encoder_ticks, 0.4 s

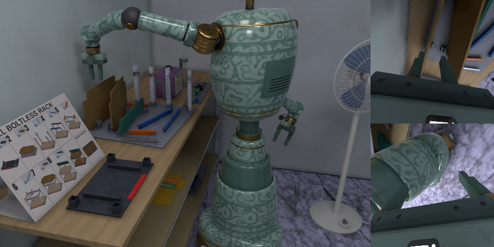R joints 22 -6 116 65 125 98 46, 77 -343 599, 0 49 -87, 1 -87 -49, 110. L joints -54 130 18 56 -66 80 -88, 494 572 1061, 0 -1 -100, -74 -67 1, 34. Torso joints 397. Base. Camera -1118 1114 1566, 76 -50 -42, -56 -83 -2
2302,1985,3373,2788,3465,3166,2572,110,1433,3525,2248,2687,1293,2955,1051,34,397,0,0,2048

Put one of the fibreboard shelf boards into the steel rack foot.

2302,1985,3373,2789,3465,3166,2572,110,1436,3522,2247,2690,1292,2953,1053,34,397,1,0,2004
